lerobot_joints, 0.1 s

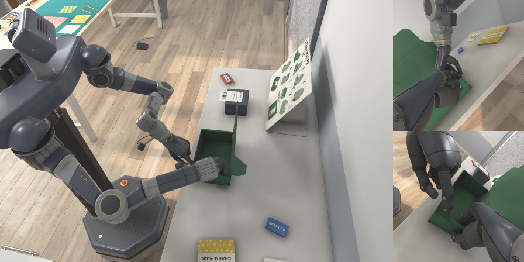R joints 18 74 -79 51 102 -70 -64, 580 -36 39, 0 -3 -100, 2 100 -3, 7, tips 15 29 124, 21 50 126, 4 51 125, -12 55 121, -27 52 109. L joints 26 51 -85 111 13 -82 59, 464 -8 64, 18 -6 -98, -95 26 -19, 0, tips 32 -78 94, 30 -118 117, 5 -40 64, -10 -38 59, -22 -37 55. Torso joints 518. Base. Camera 726 -608 973, -20 64 -74, 97 21 -8
{"right_j1.pos": 17.9, "right_j2.pos": 74.3, "right_j3.pos": -79.2, "right_j4.pos": 50.7, "right_j5.pos": 102.3, "right_j6.pos": -70.4, "right_j7.pos": -63.5, "right_grip.pos": 7, "right_thumb_x.pos": 15.2, "right_thumb_y.pos": 29.5, "right_thumb_z.pos": 123.9, "right_index_x.pos": 20.9, "right_index_y.pos": 50.5, "right_index_z.pos": 125.6, "right_middle_x.pos": 3.7, "right_middle_y.pos": 51.5, "right_middle_z.pos": 125.1, "right_ring_x.pos": -12.4, "right_ring_y.pos": 54.6, "right_ring_z.pos": 121.2, "right_little_x.pos": -27.0, "right_little_y.pos": 51.9, "right_little_z.pos": 109.3, "left_j1.pos": 25.9, "left_j2.pos": 50.9, "left_j3.pos": -85.0, "left_j4.pos": 111.1, "left_j5.pos": 12.5, "left_j6.pos": -82.0, "left_j7.pos": 59.4, "left_grip.pos": 0, "left_thumb_x.pos": 32.2, "left_thumb_y.pos": -77.6, "left_thumb_z.pos": 94.4, "left_index_x.pos": 30.0, "left_index_y.pos": -117.9, "left_index_z.pos": 117.5, "left_middle_x.pos": 5.0, "left_middle_y.pos": -40.2, "left_middle_z.pos": 63.8, "left_ring_x.pos": -9.7, "left_ring_y.pos": -38.0, "left_ring_z.pos": 58.9, "left_little_x.pos": -22.0, "left_little_y.pos": -37.4, "left_little_z.pos": 54.6, "t1.pos": 517.6, "forward.pos": 0.0, "left.pos": 0.0, "turn_left.pos": 0.0}

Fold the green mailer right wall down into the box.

{"right_j1.pos": 17.5, "right_j2.pos": 74.2, "right_j3.pos": -79.2, "right_j4.pos": 49.9, "right_j5.pos": 102.5, "right_j6.pos": -70.5, "right_j7.pos": -63.9, "right_grip.pos": 0, "right_thumb_x.pos": 15.9, "right_thumb_y.pos": 35.7, "right_thumb_z.pos": 122.6, "right_index_x.pos": 20.4, "right_index_y.pos": 46.9, "right_index_z.pos": 124.3, "right_middle_x.pos": 4.0, "right_middle_y.pos": 49.0, "right_middle_z.pos": 123.5, "right_ring_x.pos": -12.5, "right_ring_y.pos": 54.5, "right_ring_z.pos": 121.2, "right_little_x.pos": -27.1, "right_little_y.pos": 51.9, "right_little_z.pos": 109.3, "left_j1.pos": 25.9, "left_j2.pos": 50.4, "left_j3.pos": -86.0, "left_j4.pos": 108.6, "left_j5.pos": 13.8, "left_j6.pos": -81.4, "left_j7.pos": 58.9, "left_grip.pos": 0, "left_thumb_x.pos": 32.2, "left_thumb_y.pos": -77.6, "left_thumb_z.pos": 94.4, "left_index_x.pos": 29.1, "left_index_y.pos": -110.2, "left_index_z.pos": 120.7, "left_middle_x.pos": 5.0, "left_middle_y.pos": -40.2, "left_middle_z.pos": 63.7, "left_ring_x.pos": -9.7, "left_ring_y.pos": -37.5, "left_ring_z.pos": 59.3, "left_little_x.pos": -21.7, "left_little_y.pos": -37.5, "left_little_z.pos": 55.3, "t1.pos": 517.4, "forward.pos": 0.1, "left.pos": 0.0, "turn_left.pos": 0.0}
